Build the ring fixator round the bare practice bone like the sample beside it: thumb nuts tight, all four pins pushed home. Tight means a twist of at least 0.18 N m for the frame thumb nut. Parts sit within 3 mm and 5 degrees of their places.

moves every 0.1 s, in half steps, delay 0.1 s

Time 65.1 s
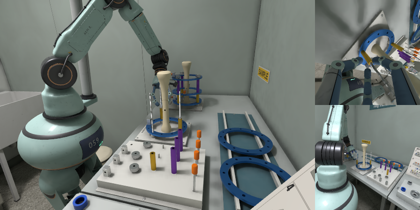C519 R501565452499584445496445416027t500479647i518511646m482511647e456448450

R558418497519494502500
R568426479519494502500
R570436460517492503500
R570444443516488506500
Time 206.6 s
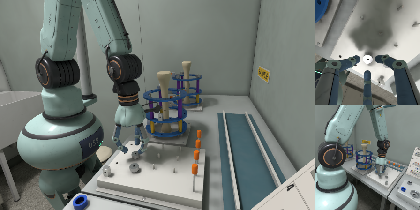C519 R476576371500600500481500402041t500472647i525515647m476514646e441437396

R502530499
R500526500
R502516499
hold
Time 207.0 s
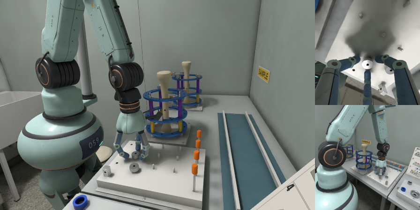C519 R476581371500600500481500402041t500472647i525515647m476514646e446440393

R500502500
Rt500505500i494497500m504497501
Ri491494500m508495501
Rt500505500i495497500m504498500
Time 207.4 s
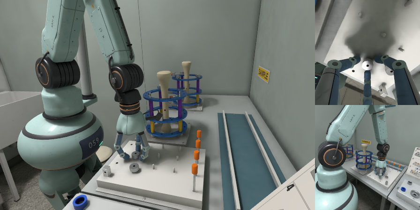C519 R476582371501600500481500402034t500475647i521512647m478512647e446440393

Rt500505500i495497500m506497500
Rt500505500
Rt500503499i495497498m505497498
Rt500506497i490494495m510494495
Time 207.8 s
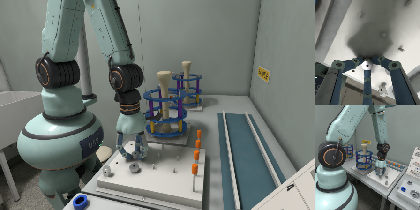C519 R476582371501600500481500402024t500480647i517510647m483510647e446440393

Rt500509496i486492493m513492493
Rt500509496
Rt500509496m513493494
hold
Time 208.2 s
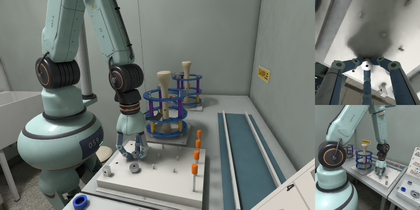C519 R476582371501600500481500402021t500480646i515509646m484508646e446440393

R500498500
R500490500
R503482501
R512472507
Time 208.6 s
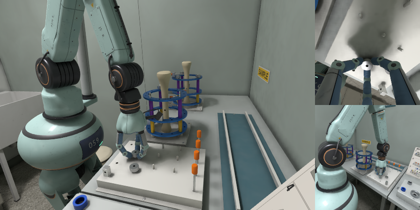C519 R477580371501600500481500402021t500480646i516509646m484508646e445439394

R527462516
R545444525500498500500
R553430532500494500500
R559422536500494500500
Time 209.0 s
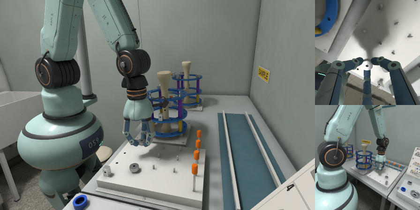C519 R485568376501600499483499402021t500480646i516509646m484508646e440435401

R562420542501496502500
R563420543501496502500
R562422546502494499500
R560426551502494499500
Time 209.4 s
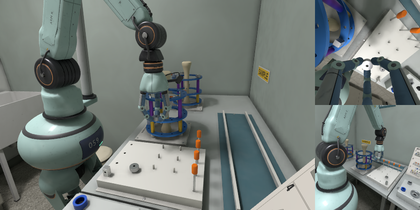C519 R498550386500600499486499401021t500480646i516509646m484508646e436432408

R560432556502494499500
R561440564500494500500i488492494m514494493
R559452569500494500500
R554468567502494499500
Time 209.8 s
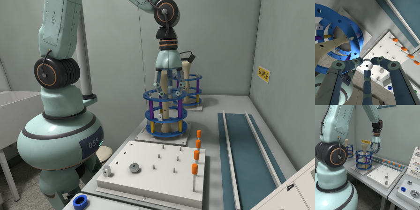C519 R511537400500600499491499400021t500480646i516508646m484509646e437432413

R542484560502494499500
R527494543
R516500525502498499500
R508500512
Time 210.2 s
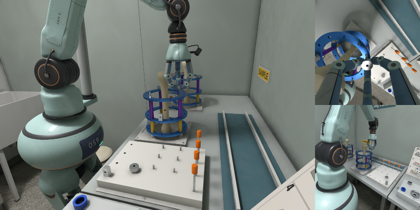C519 R518535410500600500494500400021t500480646i516508646m485509646e441433415

Ri487493493m512493494
R500500500
hold
hold
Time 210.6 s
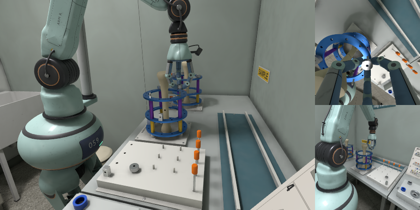C519 R518535410501600500494500400021t500480646i516508646m484508646e441433415

hold
R500502500
R499506498498500496500
R499510498497498495500
R497510499
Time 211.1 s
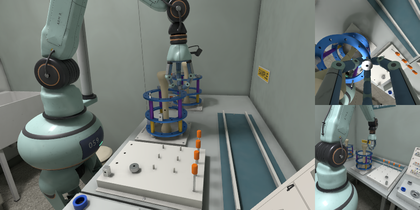C519 R518536410503600499494499400021t500480646i516508646m484508646e440433415

R500510500499500498500
R500512500
R500512500
R500512500
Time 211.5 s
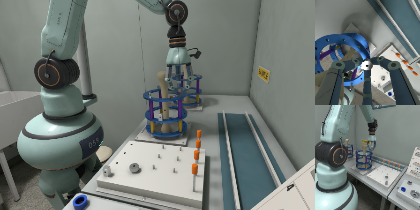C519 R518539410503600499494499400021t500480646i516508646m484508646e441433415

R500510500
R500510500
R500512500
R500510500
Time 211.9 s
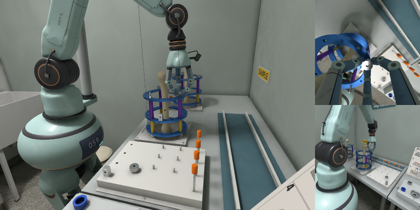C519 R518541410503600499494499400021t500480646i516508646m484508646e442433415

hold
hold
R500500500502516504500
R503502501503528505500t500507497i490494495m509494495
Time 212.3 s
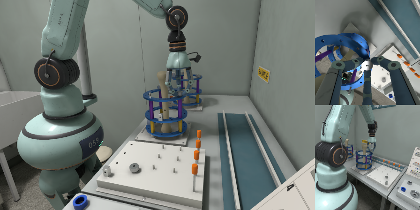C519 R518542410502600499490499401021t500480646i516508646m485509646e443434415

R508502503502522504500t500502499i496498499m503498499
R513500505t500499500i501501500m499500500
R519500507t500496500i503501500m498501500
R521502508t500494500i505502500m498501499
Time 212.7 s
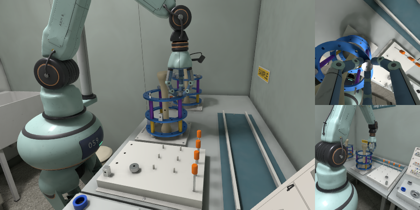C519 R520542410500600500480500402027t500479646i517509646m478513648e445435415

R521502508t500491500i510506500m494503498
R520502510t500492501
R513502518m500499497
R507502525m504497498
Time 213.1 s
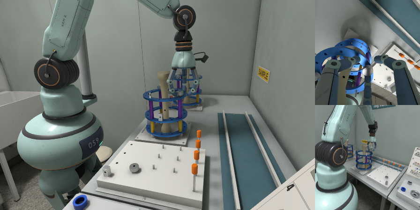C519 R523542412500600500480500402050t500470646i526514646m467521647e447436416

R515500526m507494497
R524500522m509493498
R533500509m511493498
R537500494m512495498
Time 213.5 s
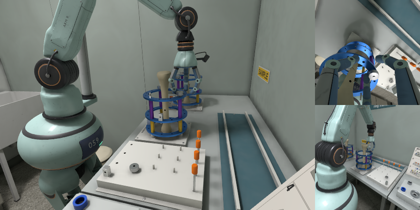C519 R526542417500600500480500402048t500469647i526515646m468515646e449437417

R529502477
R515502466m505501500
R495502461m502504501
R478502462m499506502
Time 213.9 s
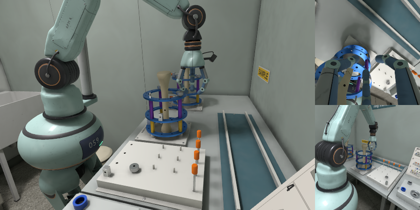C519 R531542412500600500480500402039t500469647i526515646m479508643e453440416

R463502473m496509503
R459502493m492509504
R472500515m492506503
R492500530m493503502
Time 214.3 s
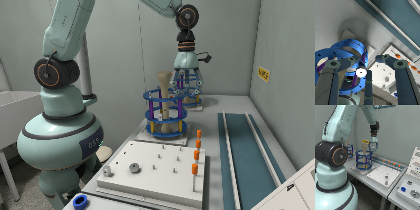C519 R523542409501600500480500402045t500469647i526515646m477520647e448437415

R500500533m495501501
R505500533m497494500
R512502530m500490499
R522502523m504487498
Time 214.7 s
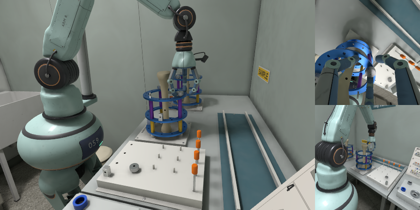C519 R524542415500600500481500402053t500469647i526515646m464524649e448437417

R533500509m509488498
R538500495m512491497
R530500479m511495498
R517500465m509498498
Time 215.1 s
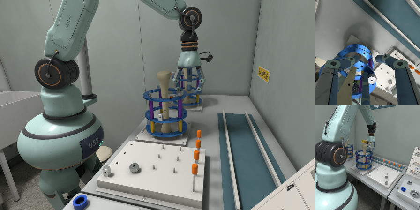C519 R530542415500600500480500402045t500469647i526515646m471507645e452440417

R498502459m506502499
R479504459m502506501
R463504473m497510503
R458504491m491512505
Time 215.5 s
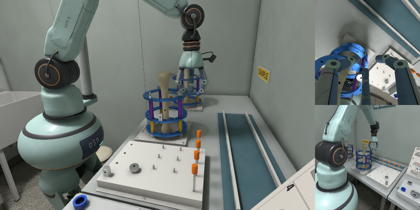C519 R527542408501600500480500402036t500469647i526515646m486508642e450438414

R471502514m488512506
R490500529m487508504
R497500537m490505503
R501502535m491497501
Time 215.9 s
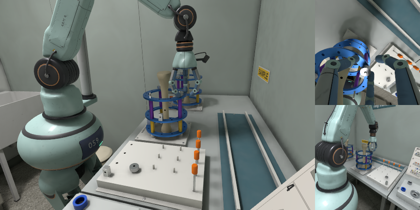C519 R523542412501600500481500402051t500469647i526515646m472528648e447436416

R512502530m496491500
R522500523m501487499
R533500509m507489499
R538502495m511490498
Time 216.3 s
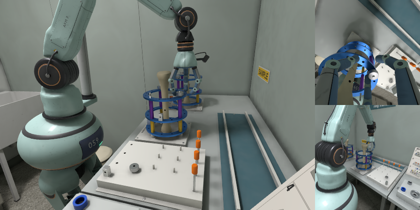C519 R526542417500600500480500402054t500469647i526515646m461521648e449437417

R531502481m514493497
R520500466m512495497
R497502457m508500499
R479502459m503504501
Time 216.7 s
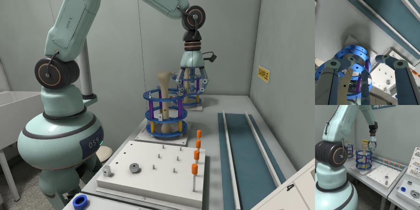C519 R530542411500600500480500402040t500469647i526515646m477504643e453440415

R463502473m498508503
R456504492m493511504
R469504515m489512505
R490502531m487508504
